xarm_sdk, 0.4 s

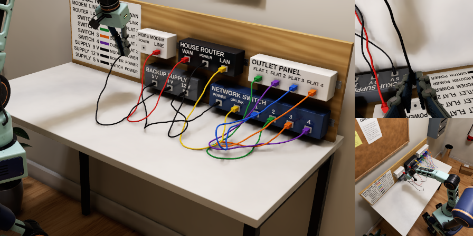R 564 228 986, 38 23 -90, -49 87 2, 10. Base. Camera -233 -1287 1492, 52 75 -41, 83 -55 4
arm.set_servo_cartesian([563.5, 228.4, 986.4, 179.0, 25.9, -151.2])
arm.set_gripper_position(64)
base.move(0.0, 0.0, 0.0)

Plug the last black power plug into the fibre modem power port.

arm.set_servo_cartesian([615.1, 243.1, 986.7, 179.1, 26.3, -159.7])
arm.set_gripper_position(0)
base.move(0.0, -0.1, 0.0)
